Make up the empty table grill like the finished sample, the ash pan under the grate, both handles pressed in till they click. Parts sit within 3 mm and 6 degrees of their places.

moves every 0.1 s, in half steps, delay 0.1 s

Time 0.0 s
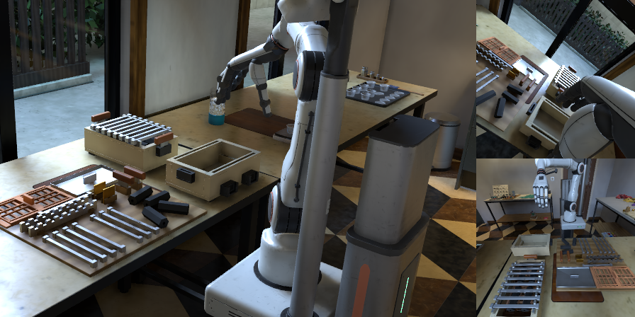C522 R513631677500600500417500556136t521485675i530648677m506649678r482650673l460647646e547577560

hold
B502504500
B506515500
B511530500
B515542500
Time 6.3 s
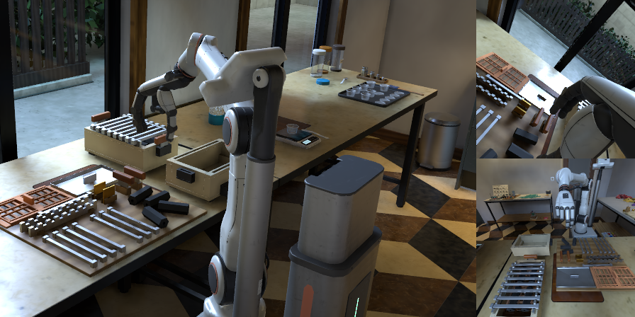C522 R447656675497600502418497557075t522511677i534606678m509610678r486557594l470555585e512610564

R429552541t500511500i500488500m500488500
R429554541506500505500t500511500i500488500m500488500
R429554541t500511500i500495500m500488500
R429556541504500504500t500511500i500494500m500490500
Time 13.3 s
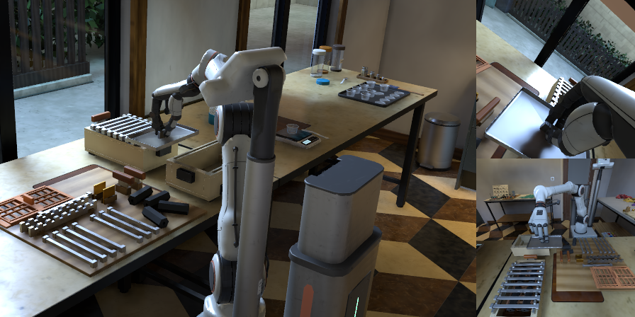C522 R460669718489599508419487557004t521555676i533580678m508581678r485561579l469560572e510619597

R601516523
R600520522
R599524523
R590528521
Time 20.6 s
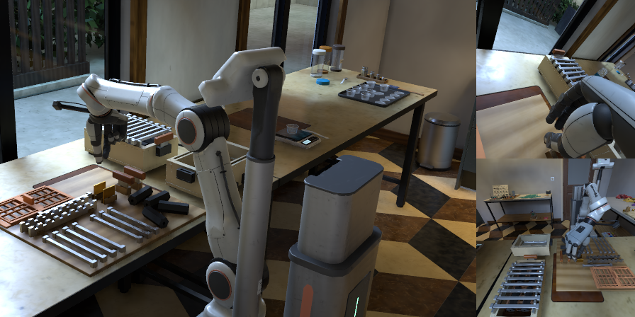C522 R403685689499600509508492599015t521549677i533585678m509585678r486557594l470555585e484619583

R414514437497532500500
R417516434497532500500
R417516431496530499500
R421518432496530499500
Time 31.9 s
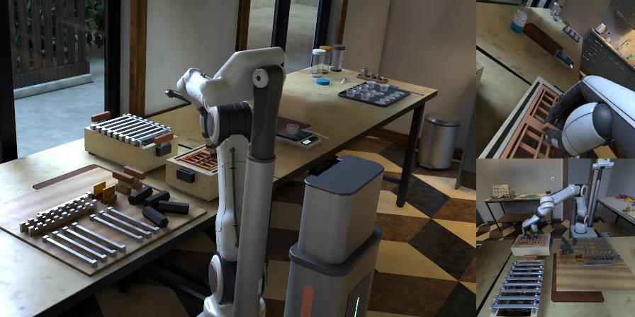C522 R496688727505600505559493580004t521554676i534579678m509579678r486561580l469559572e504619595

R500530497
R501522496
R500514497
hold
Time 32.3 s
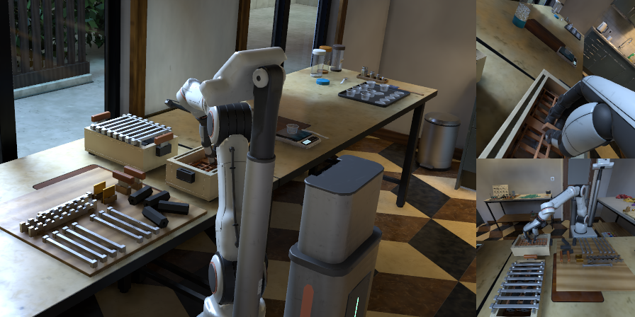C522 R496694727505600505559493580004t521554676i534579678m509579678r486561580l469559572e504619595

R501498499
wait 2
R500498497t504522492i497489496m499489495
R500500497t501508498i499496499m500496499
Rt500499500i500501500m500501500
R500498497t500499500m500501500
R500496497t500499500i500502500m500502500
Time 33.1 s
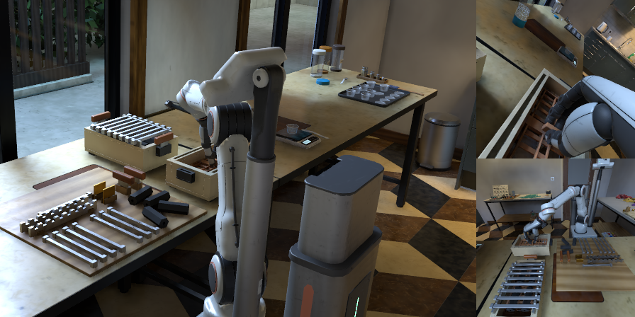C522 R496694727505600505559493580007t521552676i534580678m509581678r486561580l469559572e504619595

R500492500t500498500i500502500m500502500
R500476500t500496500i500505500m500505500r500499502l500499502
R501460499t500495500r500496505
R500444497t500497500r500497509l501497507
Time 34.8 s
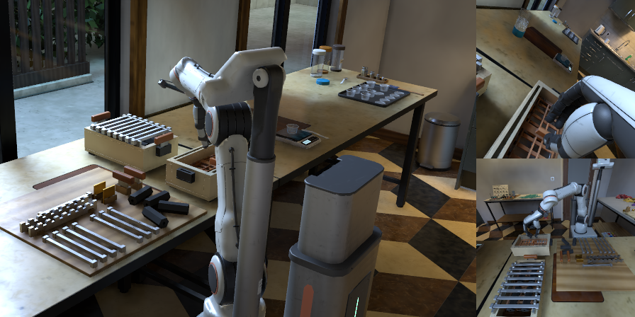C522 R491677724505600505559493580023t521543677i534592680m509583675r486557594l469556584e503618593

Rt500449498i493547497m501482439
Rt500463495i490532493m502497452
Rt500481496
hold
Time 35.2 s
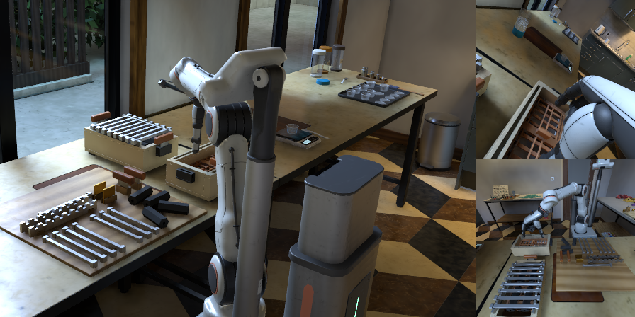C522 R491677724505600505559493580093t521489676i524646677m509561608r486557594l469556584e503618593

hold
hold
R496498496i500498501
R481498488t500505501i499486502
R462500476t500511501i499481502
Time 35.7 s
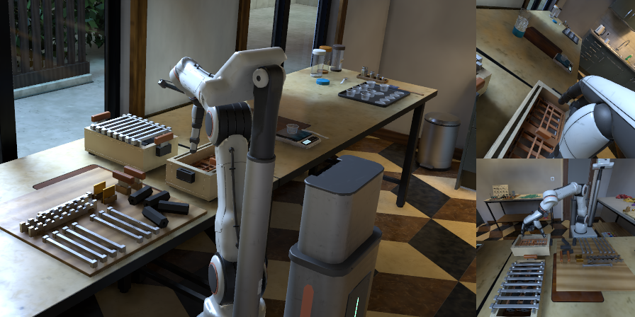C522 R490677724505600505560493580098t521485675i522647676m509562605r486557594l469556584e503617592

R442502465t501515501i500485501
R426504456499500501500t500513500i500489500
R419506452t500511500i500488500
R416506449497498503500t500512500i500488500
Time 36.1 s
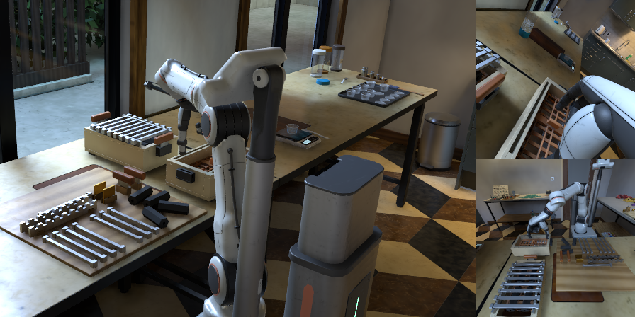C522 R476678716504600505560493580071t522502677i521626678m509562605r486557594l469556584e499617589

R413508449t500512500i500488500
R415508451t500511500i500488500
R415510448496500502500t500510500i500489500
R415510448t500510500i500495500
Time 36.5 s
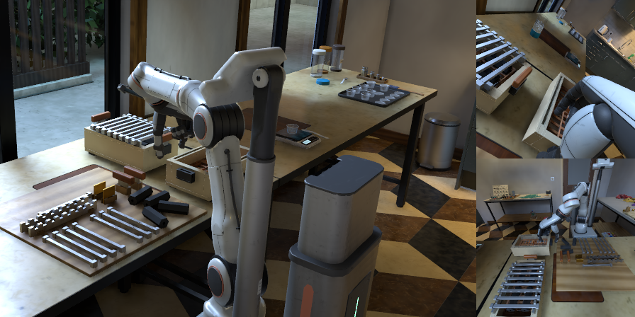C522 R457680706503600504559494580049t521516677i521610678m509562605r486557594l469556584e495617586

R415510451497498503500t500510500i500496500
R416512452497498503500t500501500i500496500
R416514449496498504500t500509499i501485498m500500497r500500497l501500498
R416514449t500503500i500499500m499500500r499500500l501500500
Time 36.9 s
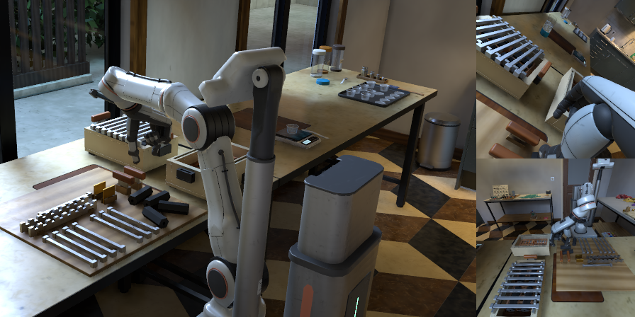C522 R437683695502600503559496581037t522524677i521604678m509562605r486557594l469556584e489618586

R418514451t500508499i500496499m499500500r500500499
R416518452496500502500t500500501i499507501m500500502r500500502
R423520456t500499500
R435522461497498503500
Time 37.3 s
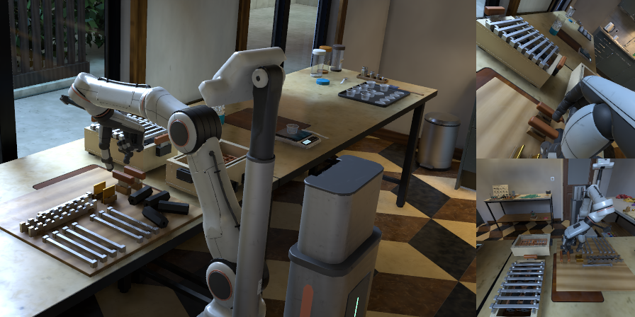C522 R419687685501600501559498581030t521530677i522601678m509562605r486557593l470555584e480622586

R454524471t500499500i500502500
R472522483
R488514492
hold
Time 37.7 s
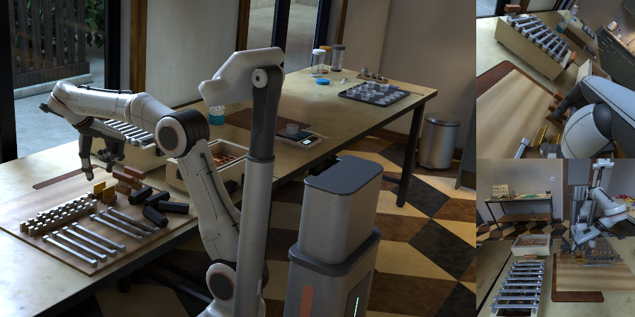C522 R409692679501600501558499581033t521528677i522604678m509562605r486557594l470555584e476623586

hold
R503498500499500501500
hold
R501502501
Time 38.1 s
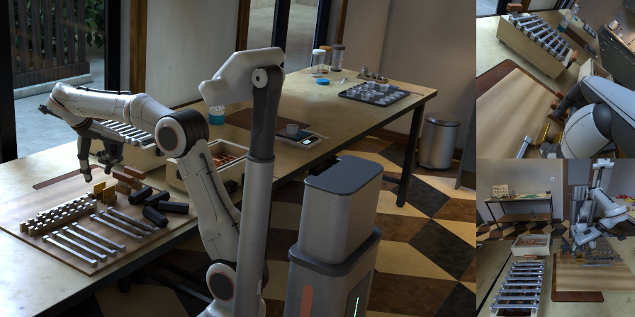C522 R409692679500600500558500582033t521528677i522604678m509562605r486557594l470555584e476623586

R501518501
R504534501500502500500
R504538501
R503532500
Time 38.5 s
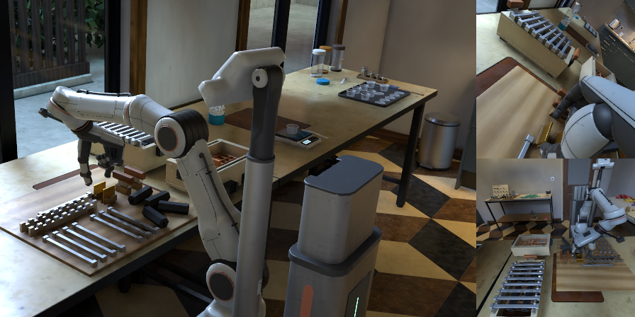C522 R409697679500600500558500581033t521528677i522604678m509562605r486557594l470555584e476624587

R501516499
hold
R501498499
hold
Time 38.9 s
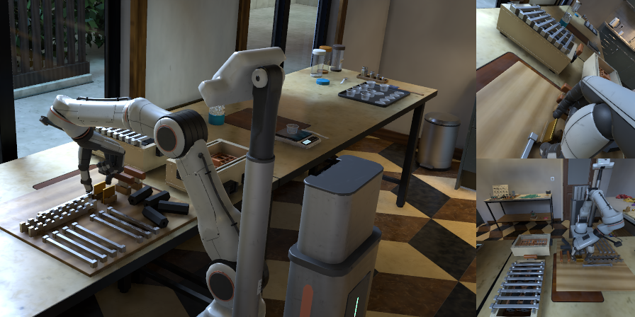C522 R409701679500600500559500581033t521528677i522604678m509562605r486557594l470555584e476624587

hold
hold
R501498501
hold
hold
R503498500
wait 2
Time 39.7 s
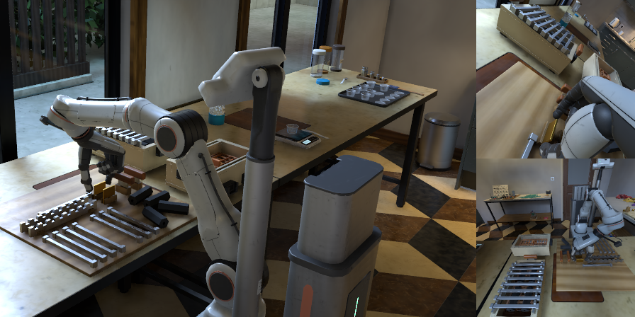C522 R410701680500600500559500581033t521528677i522604678m509562605r486557594l470555584e476624587

Rt500506500i500494500
Rt500512500i500489500
Rt500512500i500488500
Rt500501500i500499500
Rt501505498i501494498m500500498r500500498l500500498
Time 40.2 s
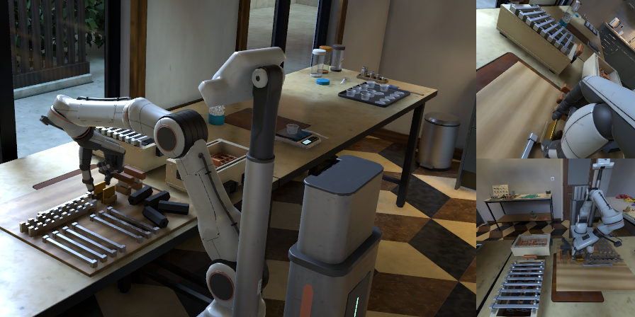C522 R410701680500600500559500581024t521535677i521598679m509562605r486557594l470555584e476624587

R501500499t501511497i502488497m500499495r500500496l500500496
Rt501514496i501486496r500500496l501501496
Rt501515497i501485497m500500495r500500496l501501496
Rm500500495r500500496l501501496
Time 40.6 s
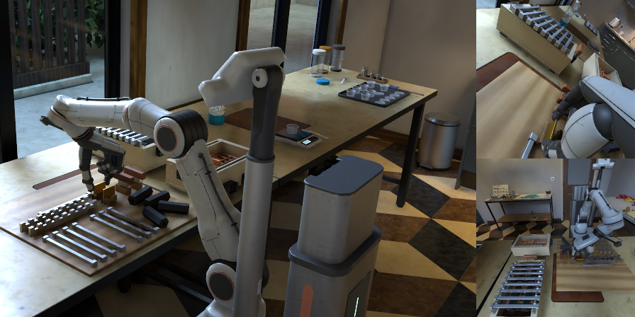C522 R409701680500600500559500581022t522535676i522597678m509561601r486557590l470556580e476624587

Rt501515497r500500496
Rm500500496r500501496l500501497
Rm500500496r500501496l500501497
hold
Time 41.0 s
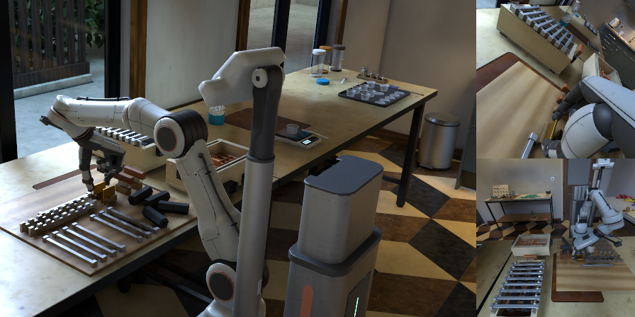C522 R409701680500600500559500581022t522535676i521597678m509561595r486558585l470557576e476624587

R503486500m500501496r499501496l500501497
R503462500
R507440501
R517432505m500502498r500502499l500501499
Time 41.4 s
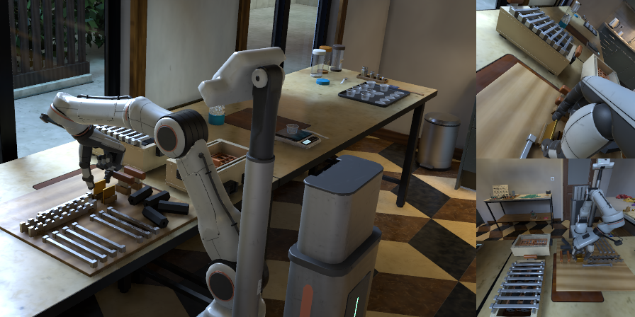C522 R410696680500600500559500581023t522536676i521597678m509562591r486558581l469559573e477623587

R539436514
R566440526
R588450532r499502499
R598458536
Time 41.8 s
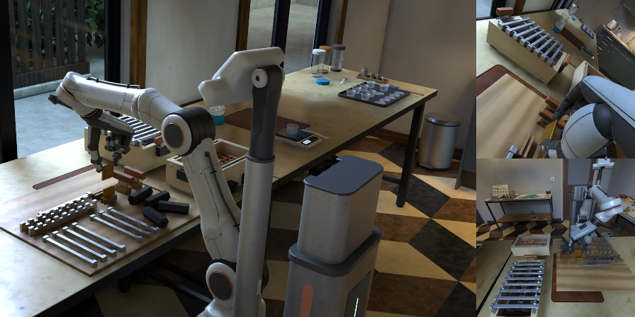C522 R420683684500600500559500581024t522536676i521597678m509564589r486560580l469560572e484619585

R600468536
R600474536
R602476537
R603478539
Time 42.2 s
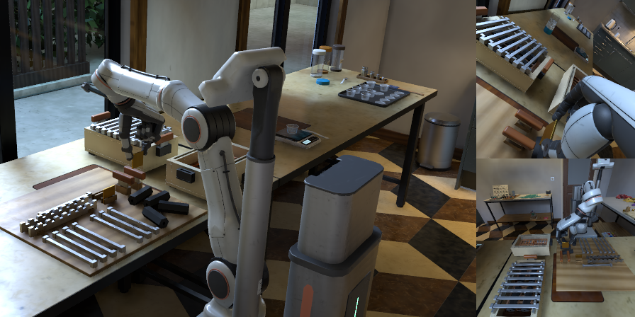C522 R442676692499600500558501581024t522536676i521597678m509564589r485561579l469560572e495615582

R603482539
R605484537
R605486537
R605488537
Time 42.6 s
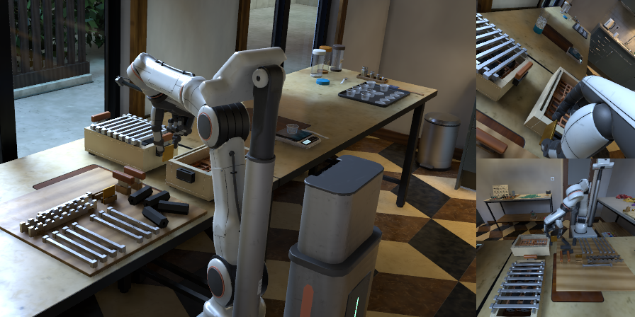C522 R465673700499600500558501581024t522536676i521597678m509564589r485561579l469560572e502614580

R605490537
R603492539
R603494539
R603494539
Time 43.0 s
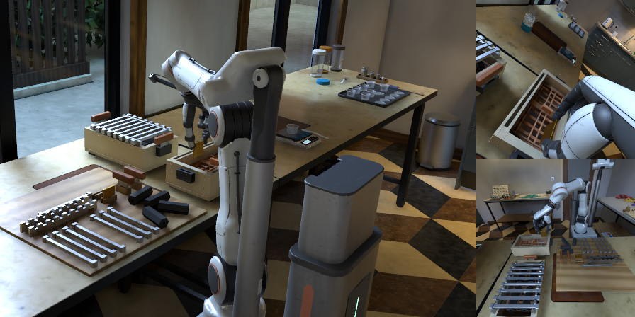C522 R488672708499600500558501581024t522536676i521597678m509564589r485561579l469560572e507613581

R602496537t500515497
R602500537
R600504536
R596506535
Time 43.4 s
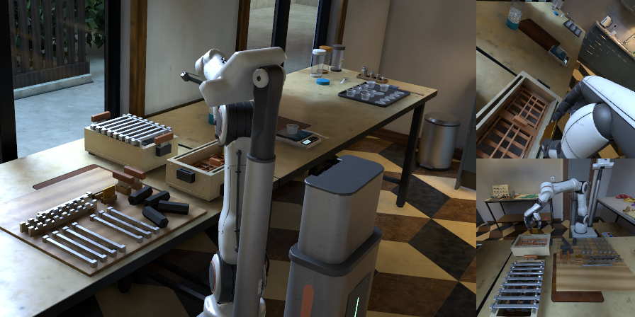C522 R511672716499600499558501581024t521536676i521597678m509564589r485561579l469560572e511614586

R583512531503500497500
R560520523
R534534513
R513554504
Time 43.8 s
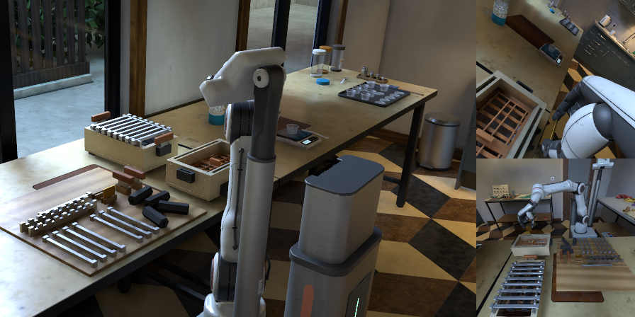C522 R527675723500600500558500581024t521536676i521597678m509564589r485561579l469560572e514616590

R500564497
R497556497
R497536497
hold
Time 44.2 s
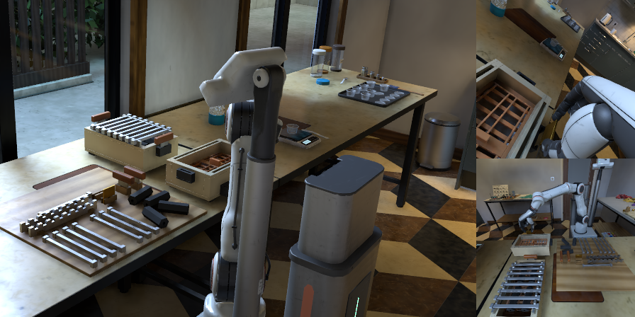C522 R528688723501600500558500581024t521536676i521597678m509564589r485561579l469560572e514616590

R499500499500500500500
hold
hold
hold
